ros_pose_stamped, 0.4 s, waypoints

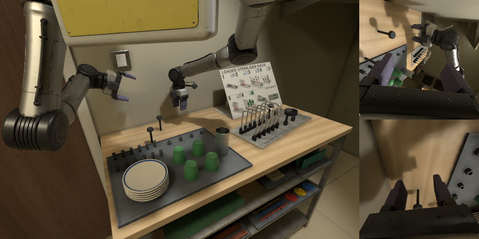R 446 63 117, 0 0 -100, -59 -81 0, 54. L 277 248 266, 65 -61 -45, 24 -39 89, 94. Base. Camera -401 -181 474, 86 25 -45, 25 -97 -6
right_pose: {position: {x: 0.4457, y: 0.0634, z: 0.1171}, orientation: {x: -0.951, y: 0.308, z: 0.000, w: 0.002}}
right_gripper: {position: 0.0535}
left_pose: {position: {x: 0.2767, y: 0.2482, z: 0.2660}, orientation: {x: 0.799, y: 0.292, z: 0.239, w: 0.468}}
left_gripper: {position: 0.0940}
base: {forward: 0.0000, left: 0.0000, turn_left: 0.000}

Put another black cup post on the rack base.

right_pose: {position: {x: 0.4457, y: 0.0633, z: 0.1171}, orientation: {x: -0.951, y: 0.308, z: 0.001, w: 0.002}}
left_pose: {position: {x: 0.2768, y: 0.2482, z: 0.2662}, orientation: {x: 0.799, y: 0.292, z: 0.239, w: 0.468}}
base: {forward: -0.0167, left: 0.0193, turn_left: 0.000}
